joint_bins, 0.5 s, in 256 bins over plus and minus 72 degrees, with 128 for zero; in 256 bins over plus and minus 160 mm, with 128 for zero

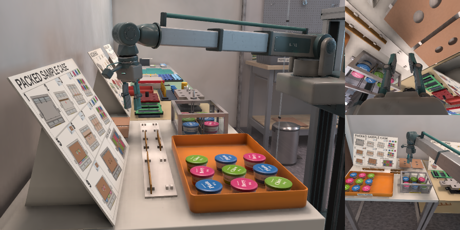R joints -24 93 218 216 -1 -98 -25, 850 353 105, -6 -5 -100, 75 -66 -1, 31. Torso joints 650. Camera 832 1409 328, -11 -97 -24, -99 11 0

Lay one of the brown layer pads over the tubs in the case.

130 123 158 158 130 139 68 81 128
